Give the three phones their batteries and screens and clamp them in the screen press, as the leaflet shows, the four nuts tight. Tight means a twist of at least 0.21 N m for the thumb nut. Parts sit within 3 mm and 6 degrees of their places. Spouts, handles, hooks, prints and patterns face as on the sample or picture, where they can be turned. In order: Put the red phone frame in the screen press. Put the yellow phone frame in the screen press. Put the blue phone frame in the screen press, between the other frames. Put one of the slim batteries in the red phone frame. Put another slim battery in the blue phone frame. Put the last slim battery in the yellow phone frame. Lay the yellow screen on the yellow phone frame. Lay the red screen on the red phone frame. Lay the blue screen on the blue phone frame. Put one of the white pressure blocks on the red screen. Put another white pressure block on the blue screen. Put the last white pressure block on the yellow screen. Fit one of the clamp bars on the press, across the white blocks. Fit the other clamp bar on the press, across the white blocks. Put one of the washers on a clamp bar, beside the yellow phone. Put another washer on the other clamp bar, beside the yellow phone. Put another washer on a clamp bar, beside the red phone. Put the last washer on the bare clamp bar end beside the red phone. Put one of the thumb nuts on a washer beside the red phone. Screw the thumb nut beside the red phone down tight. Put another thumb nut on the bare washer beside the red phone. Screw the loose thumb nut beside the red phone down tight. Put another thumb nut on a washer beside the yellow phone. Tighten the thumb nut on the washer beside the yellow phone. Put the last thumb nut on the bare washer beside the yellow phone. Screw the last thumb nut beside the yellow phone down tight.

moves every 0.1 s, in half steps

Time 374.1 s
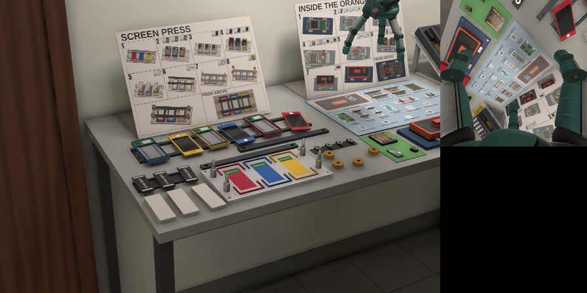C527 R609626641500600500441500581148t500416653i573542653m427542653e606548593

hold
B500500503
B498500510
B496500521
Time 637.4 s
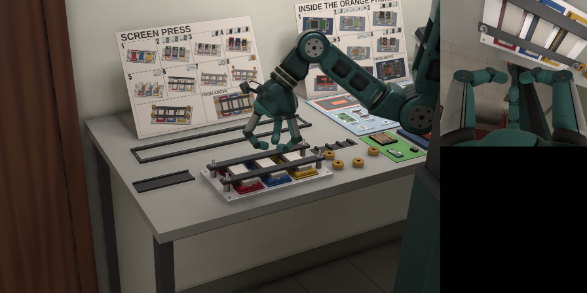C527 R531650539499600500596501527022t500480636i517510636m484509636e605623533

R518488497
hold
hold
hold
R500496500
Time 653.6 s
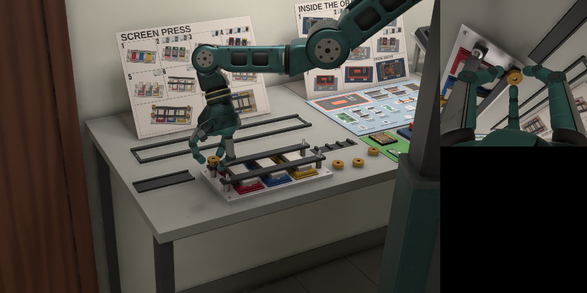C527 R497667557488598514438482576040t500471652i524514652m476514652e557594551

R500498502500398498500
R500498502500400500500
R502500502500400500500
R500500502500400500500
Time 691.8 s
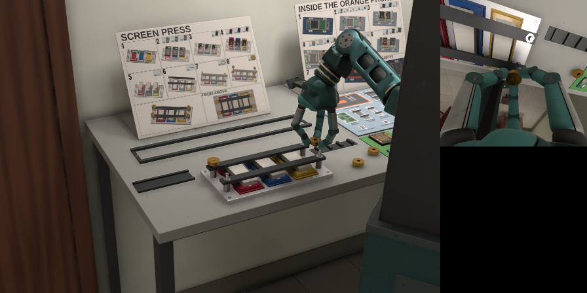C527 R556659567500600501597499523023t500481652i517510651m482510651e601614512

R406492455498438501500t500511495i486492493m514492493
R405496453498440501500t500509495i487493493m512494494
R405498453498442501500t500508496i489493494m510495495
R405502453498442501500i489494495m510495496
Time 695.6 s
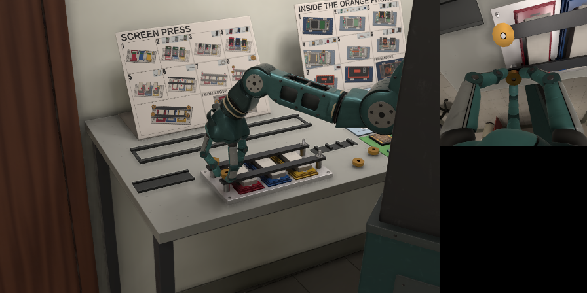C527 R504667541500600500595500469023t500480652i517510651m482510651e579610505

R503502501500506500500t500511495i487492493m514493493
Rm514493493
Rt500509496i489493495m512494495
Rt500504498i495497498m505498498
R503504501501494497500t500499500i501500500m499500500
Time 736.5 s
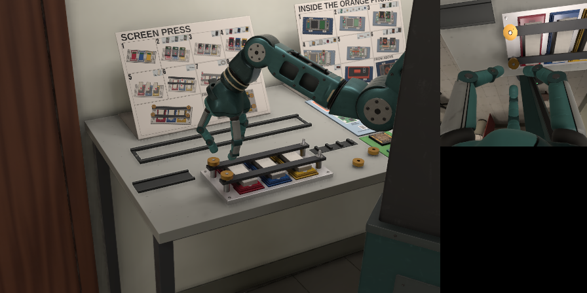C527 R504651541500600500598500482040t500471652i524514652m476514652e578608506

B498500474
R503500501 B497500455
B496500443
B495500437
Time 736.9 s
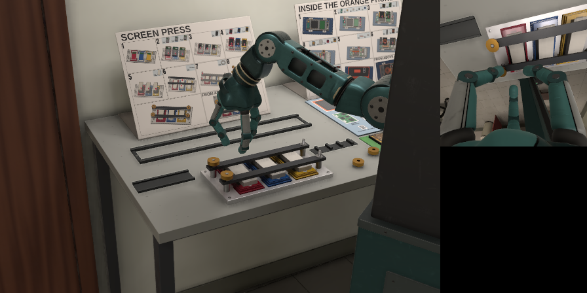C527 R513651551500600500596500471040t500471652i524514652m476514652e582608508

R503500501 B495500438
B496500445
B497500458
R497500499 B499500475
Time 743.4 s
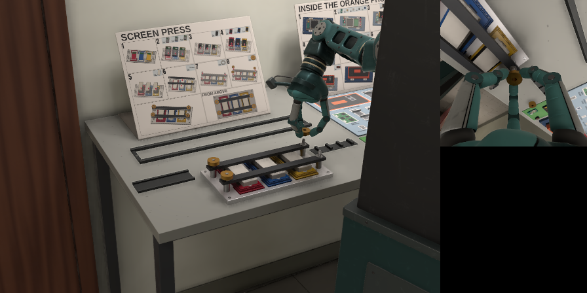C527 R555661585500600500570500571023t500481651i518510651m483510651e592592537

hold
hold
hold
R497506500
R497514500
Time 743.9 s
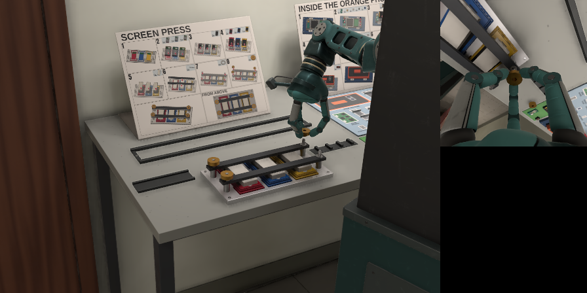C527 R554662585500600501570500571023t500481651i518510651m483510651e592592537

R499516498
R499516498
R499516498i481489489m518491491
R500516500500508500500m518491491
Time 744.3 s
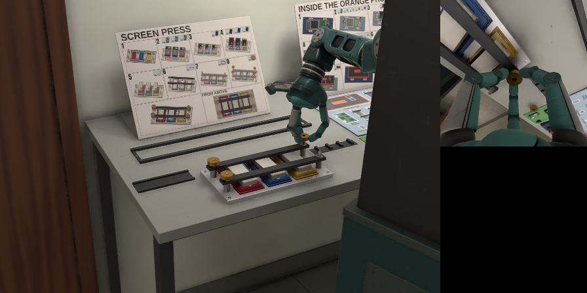C527 R554665585500600500570500571023t500481651i518510651m483510651e591591538

R500512500500546500500m518491491
R500506500500588500500t500507497i486492493m513494494
R500500500500610500500t500508497i486492493m514494493
R500502500501616502500t500510496i484491491m516493492
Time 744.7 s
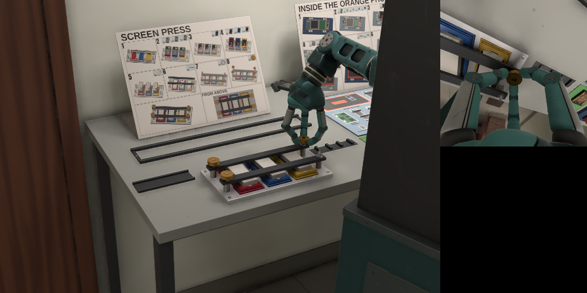C527 R554667585501600500596499527023t500481651i518510651m483510651e596600529

R500502500501616502500t500512495i482489490m517492491
R502502499501614502500t500513494i481489489m518491490
R500502497500612500500m518491490
R500500497502606499500m517492491
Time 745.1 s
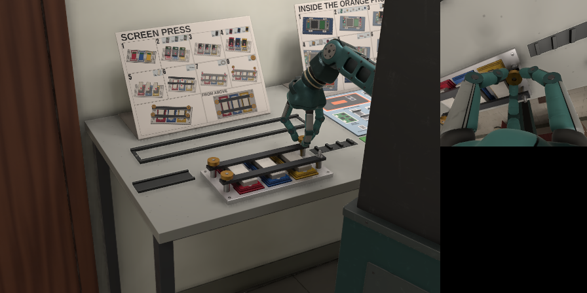C527 R554667585500600500585499447023t500481651i518510651m483510651e598608517

R499500498503570500500i482489490m517492491
Rm517492491
Rt500512495m517492491
Rm517492491
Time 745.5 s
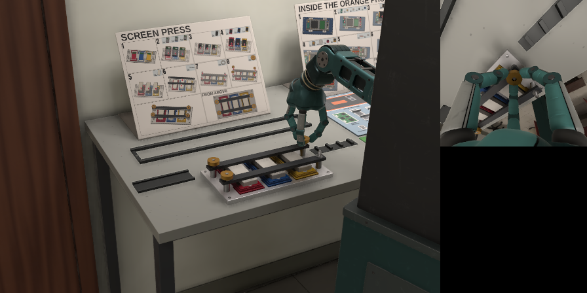C527 R554667585500600501565501424023t500481651i518510651m483510651e598610513

Rt500510496i485491492m514494493
R502502499t500504499i494496498m505498498
R502504499497496500500t500499500i501500500m499500500
R502502499494480495500t500499500
R500502500490460490500t500498500i501501500m499501500
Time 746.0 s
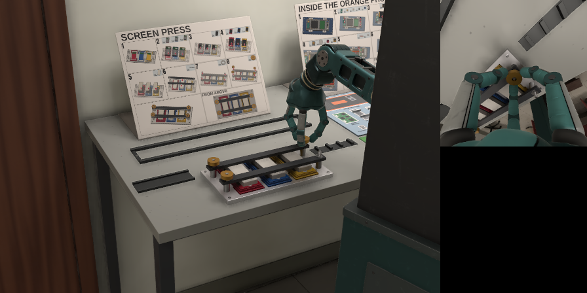C527 R554667585501600499569498428026t500479652i519511652m482510651e597609515

R498500501491436487500t500498500i502501500m498501500
R498498501492418486500t500495499i504503500m495503500
R498496501494406485500t500494500i506503500m495503501
R497496500497400485500m495503501
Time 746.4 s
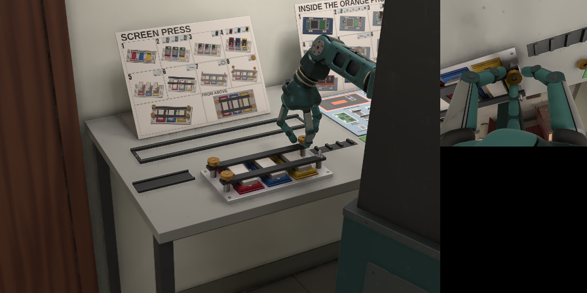C527 R554667585514599497596486476035t500474652i523513652m478513652e594604523

R497496500499396491500i502501501
R499498498499394496500
R502498499500394500500
R502500499500392500500t500499500
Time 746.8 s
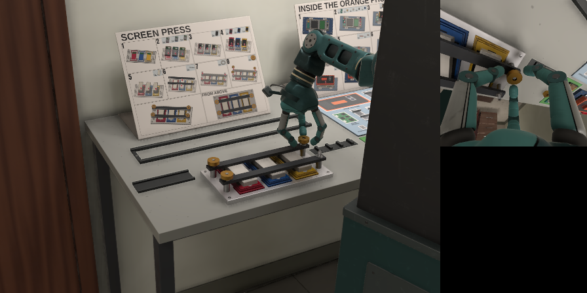C527 R554666585516598509585482549040t500472652i525514653m476514652e590598530

R503500500500392500500
R502500499500392500500
R502500499500394500500
R502498499500396500500
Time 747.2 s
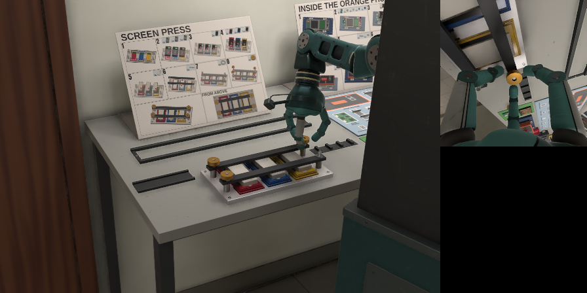C527 R554666585505598518526481595041t500471652i525514653m476514652e587593534

R501498502499398498500
R501500502499400498500
R500500500500400500500
R502500499500402500500
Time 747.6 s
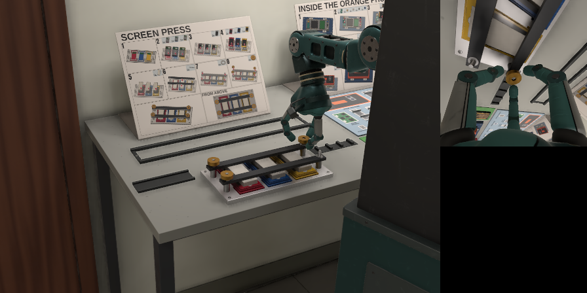C527 R555666585493598517464482591041t500471652i525514653m476514652e584590536

R503500500500400500500
R501498502500400500500
R500498503500398500500
R498500501502398499500
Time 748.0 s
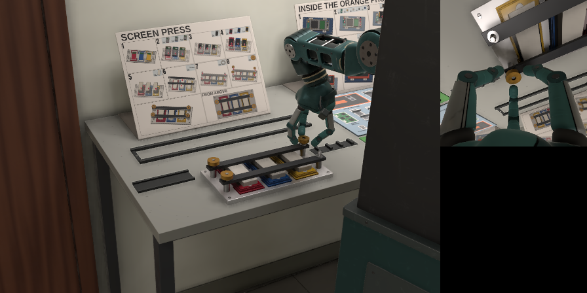C527 R555666585483598507409481536041t500471652i525514653m476514652e583591533

R500502500502394499500
R500500500502392499500
R500500500499392498500
R498500501500392500500
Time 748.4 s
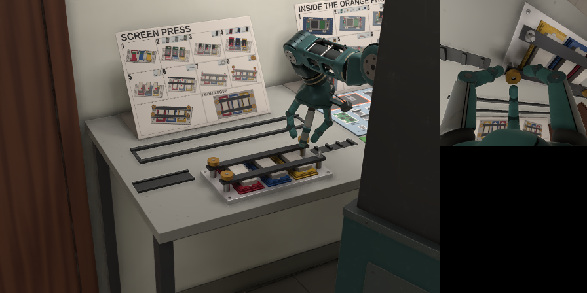C527 R554666585483598493410482461041t500471652i525514653m476514652e584597528

R498500501500392500500
R500500500502394499500
R500500500500396500500
R500500500500400500500
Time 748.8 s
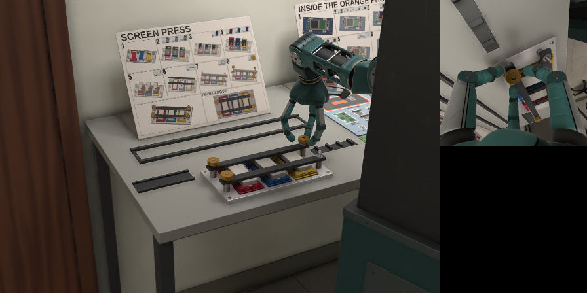C527 R554666585493598483463482409041t500471652i525514653m476514652e588601524

R498500501500404500500
R498500501501408502500
R500500500501424502500
R500500500500442500500
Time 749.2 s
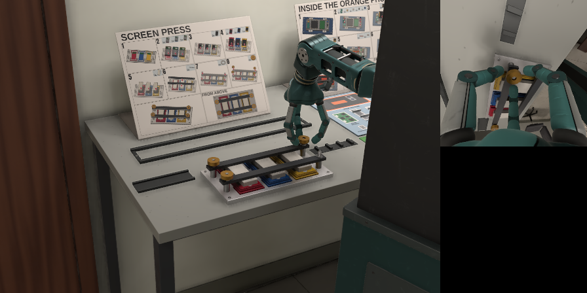C527 R554666585504598483525482405041t500471652i525514653m476514652e590603522

R500500500500468500500
R502500499500488500500
R502500499
hold
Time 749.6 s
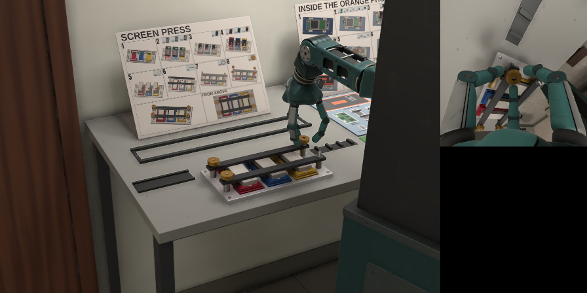C527 R554666585507598484539482410041t500471652i525514653m476514652e591603522

Rt500501500i497499499m502499500
R500500500500502500500t500507500i495497499m504498500
Rt500504500i495497500
R499500498500504500500t500504500m504498500
R500500497500508500500t500504500i496498500m504498500
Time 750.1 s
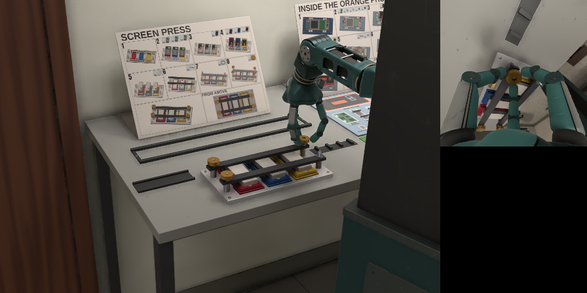C527 R554666585507598484537482409032t500476652i521512653m479512652e591603522

R502500499500522500500i499500500m504498500
R502500499500540500500t500501500i497498499m502499499
R502500499500562500500t500504498i491495496m507496497
R503500500500580500500t500507496i488493494m509495494
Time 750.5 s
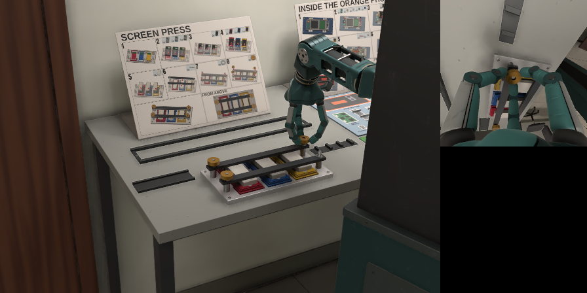C527 R554666585502598482511482402026t500478652i518511652m482510652e590603522

R503500500500594500500t500507497i491495496m508496496
R503498500500600500500t500508496i491495495m509495495
R503498500500604500500t500509496i489494495m511493495
R503498498500606500500t500510495i488493494m512493494
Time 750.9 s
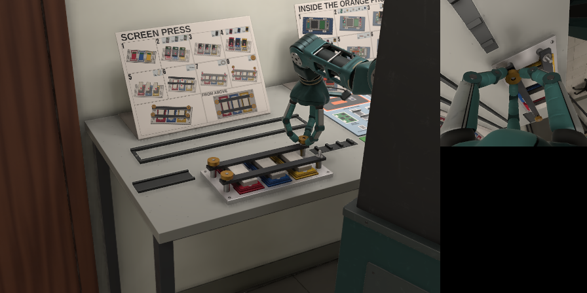C527 R554666585489598485445482419024t500479651i517510651m483510651e587601524

R503498498500608500500t500511495i486492493m514491493
R502498496499610498500t500513494i485491491m515490491
R502498496499610498500t500514494i484490491m516490491
R502498496498608501500m516490491
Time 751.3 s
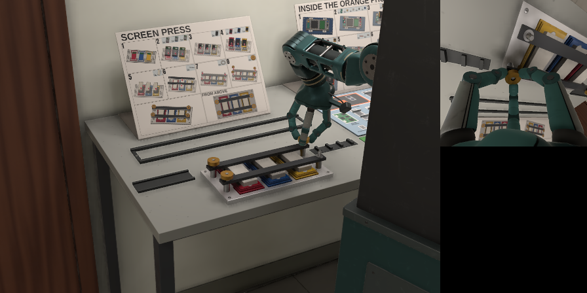C527 R554667585483598497403482482023t500479651i516509651m483510651e583595529

R502498496498606501500m516490491
R501496494500604500500i485490491m516489491
R499498496500604500500m515489491
R499498496498602501500i484490491m516489491
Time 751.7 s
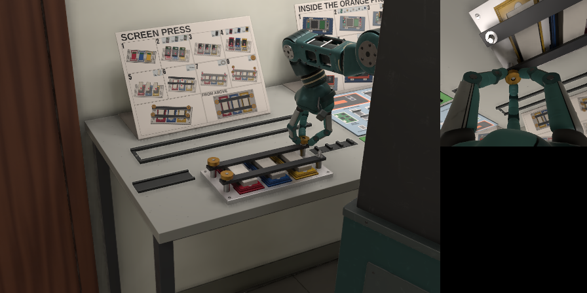C527 R554667585485598509413482546023t500479651i516510651m483510651e582591534

R499496496500600503500i485490491m515489491
R499498496500600503500i485490491m515489491
R498498497500600503500i484490491m515489491
R496496495500602500500i484490491m515489491
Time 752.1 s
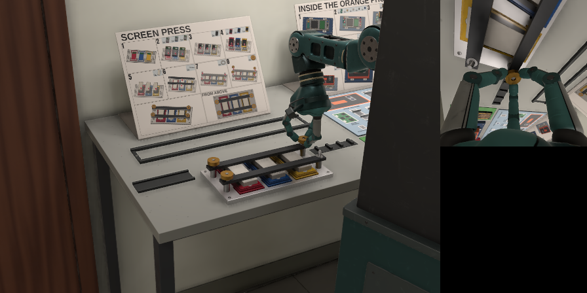C527 R554667585496598518475482595023t500479651i517510651m483510651e584590536

R496496498501602502500i484490491m515488491
R496498498501604502500i484490491m515488491
R496496498502606503500i484490491m515488491
R494496499502608503500i484490491m515488491
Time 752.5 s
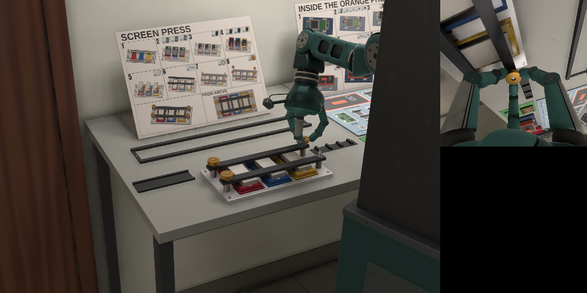C527 R555667585510598516547482586023t500479651i517510651m483510651e588594534

R496498501501610502500i484489491m515488491
R496496501501610502500i484489491m515488491
R496496501504610502500i484489491m514488491
R497496502504608502500i484489491m514488491
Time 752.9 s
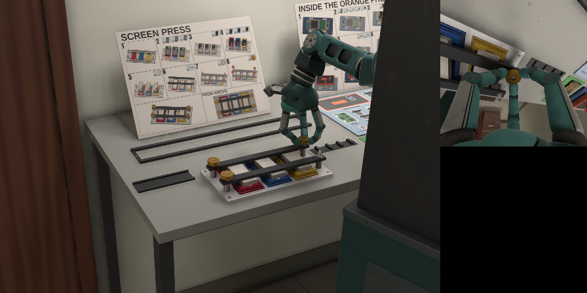C527 R555667585518598504594481527023t500479651i517510652m483510651e591599529

R497496502504606502500i484489491m514488491
R497496502503602500500i484489491m514488491
R498496504503598500500i484489490m514488491
R498496504503594500500i484489490m514488491
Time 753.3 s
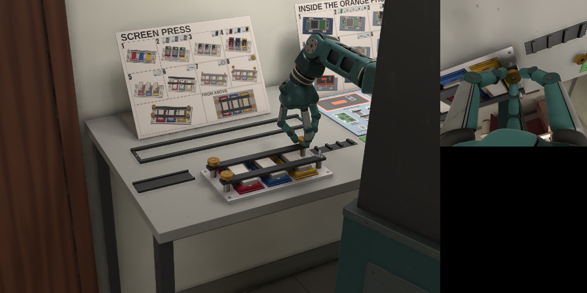C527 R554667585517598492591481464023t500479651i517510652m484510651e592602525

R500496503503578500500i484489490m514488491
R500496503503558500500t500514493i484489491m514488491
R498496501503532500500i484489491m514488491
R498496501503512500500i485489491m514487491
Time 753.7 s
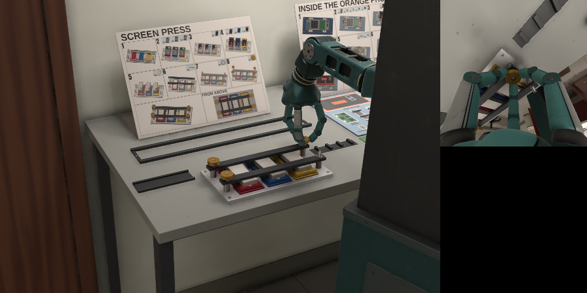C527 R554667585511598485562482424023t500479651i517510651m483510651e592604522

Ri484489491m513487491
Ri484489491m513487491
Rt500511495i487491493m511490493
R498496501500498500500t500504499i495496498m504496498
R498496501500494500500t500499500i501500500m499500500
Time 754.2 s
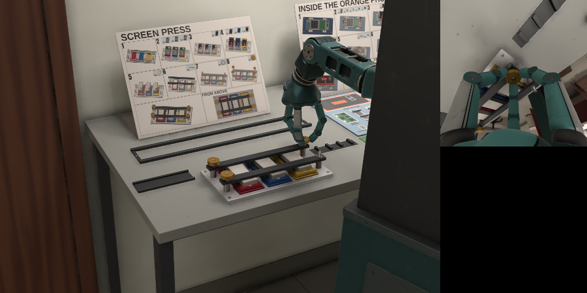C527 R554667585511598486561482423024t500479651i517510652m483510651e592604522

R498498501500480500500t500499500
R498498501500460500500t500498499i501501499m499501499
R499500498499436498500t500498499i501501499m499501499
R499500498499418498500t500495500i504502499m495503500
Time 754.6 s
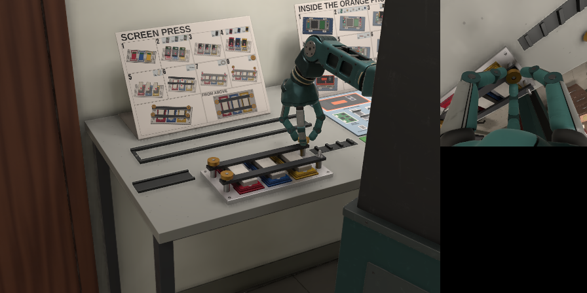C527 R554666585514598489576482437028t500477651i520511652m481511651e592603523

R499500498500408500500t500496501i505503500m495503501
R499500498500402500500t500497501m495503501
R502500496500396500500t500498501
R502500499500392500500
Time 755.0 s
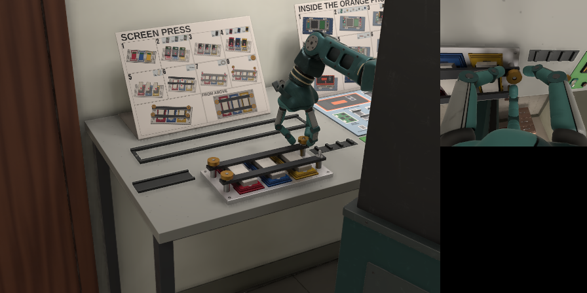C527 R554666585518598502598481508039t500473652i524514652m476514652e591601527

R502500499500392500500
R502500499498392501500
R502500499497390500500
R502500499500390500500t500499500
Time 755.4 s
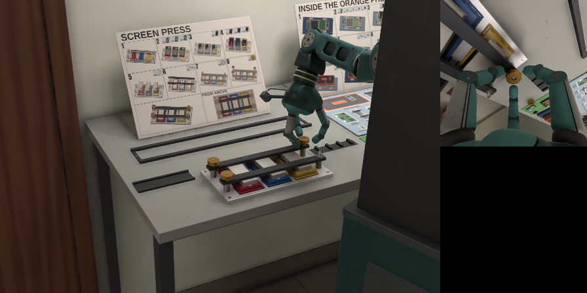C527 R554666585512598514563482576040t500472652i525514652m476514652e589595532

R502500499500394500500
R502498499500396500500
R500498500500396500500
R500500500500398500500
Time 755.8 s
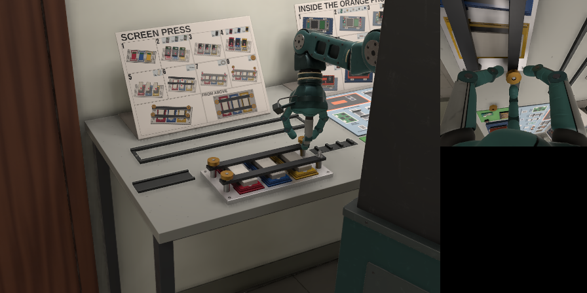C527 R554666585498598518493482598041t500471652i525514652m476514652e585591535

R501500502499400498500
R501498502502400499500
R501498502500400500500
R502500499499398498500
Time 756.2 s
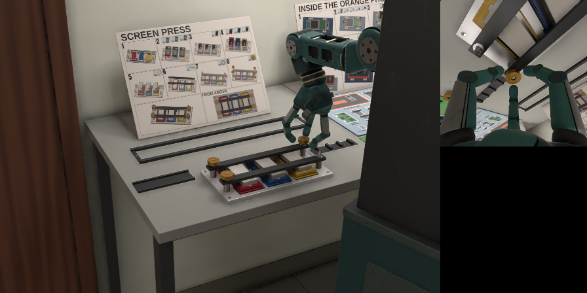C527 R555666585487598513429482568041t500471652i525514652m476514652e583590535

R501500502500398500500
R500500500500396500500
R500500500502394499500
R498500501502392499500
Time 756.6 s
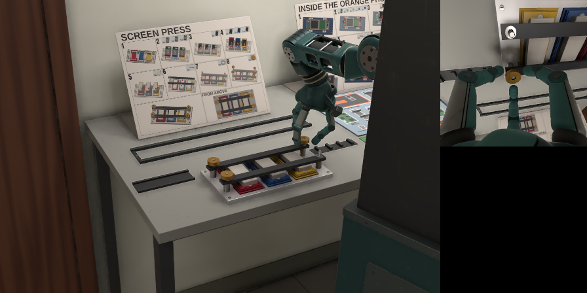C527 R554666585482598500402482501041t500471652i525514652m476514652e583594531

R500500500500392500500
R498500501500390500500
R498500501500390500500
R500500500502392499500
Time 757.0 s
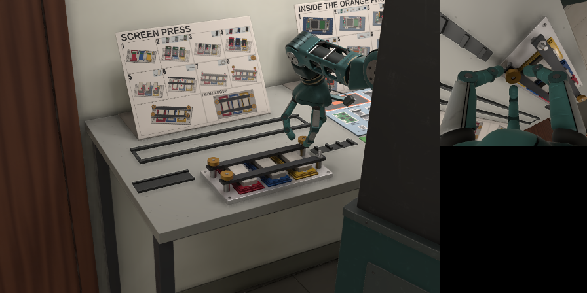C527 R554666585487598487431482430041t500471652i525514652m476514652e586599526

R500500500500396500500
R500500500500400500500
R498500501500402500500
R500500500500406500500
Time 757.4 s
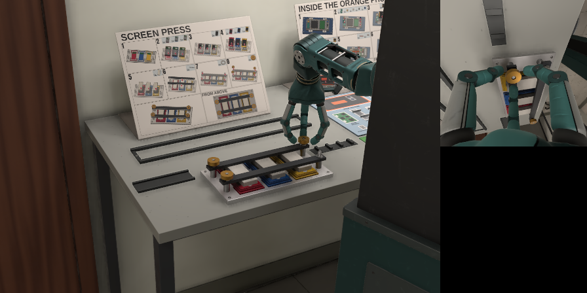C527 R554666585500598482496482402041t500471652i525514652m476514652e589602523

R500500500501424502500
R500500500501444502500
R500500500500468500500
R502500499500488500500
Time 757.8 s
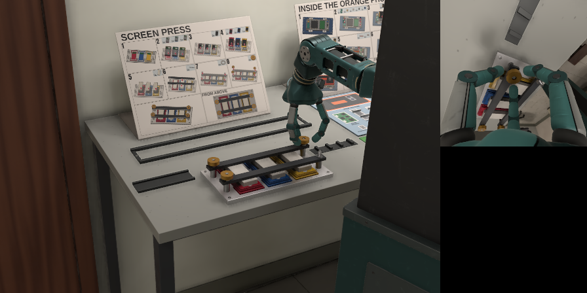C527 R554666585506598484536482409041t500471652i525514652m476514652e591603522

hold
R500500500500500500500
R500500500
Rt500502500i499500500m501500500
Rt500504500i494497500m503498500
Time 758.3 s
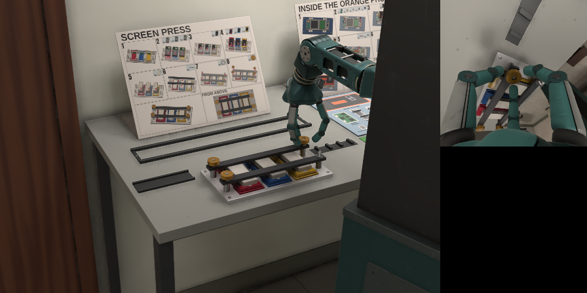C527 R554666585507598484539482409041t500471652i525514652m476514652e591603522

R499500498500502500500t500504500i492496500
R499500498500504500500t500504500i497498500m503498500
R500500500500508500500t500504500i496498500m503498500
R502500499500522500500t500504500i501500500m503498500
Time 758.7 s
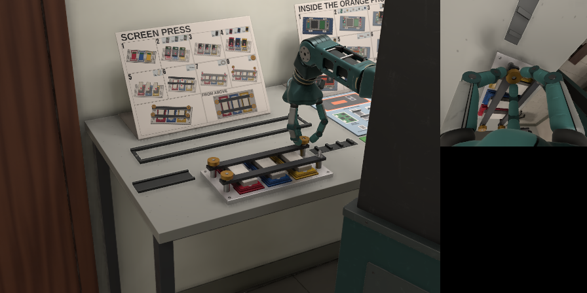C527 R554666585506598483534482408030t500477652i520511652m480512652e591603522

R502500499500540500500t500504500m503498500
R502500499500562500500t500502499i497498499
R503500500500580500500t500506497i491495496m506497497
R503500498500594500500t500509496i487492494m510494495
